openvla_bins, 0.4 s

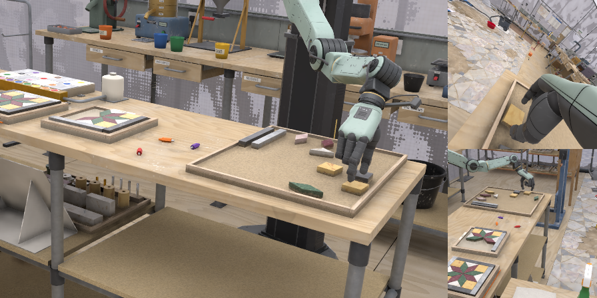R 328 55 1453, -9 95 29, -57 19 -80, 37, tips 19 18 148, 20 94 150, 8 53 89, -13 49 80. Base. Camera 535, 8 -95 -31

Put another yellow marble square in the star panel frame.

126 145 133 128 128 128 82 128 128 128 128 128 128 128 128 128 128 128 128 128 128 128
